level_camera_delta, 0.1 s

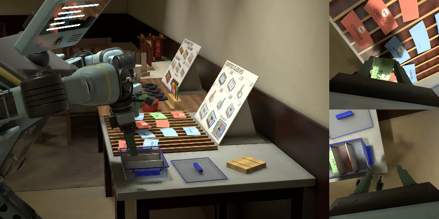R -100 489 1461, 19 98 2, 21 -2 -98, 68. L -142 524 2010, 8 100 5, 85 -4 -53, 56. Base. Camera 625, 0 25 97, 100 0 0

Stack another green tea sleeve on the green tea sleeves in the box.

R500500500500500500500 L520496436501521498499 B500500500
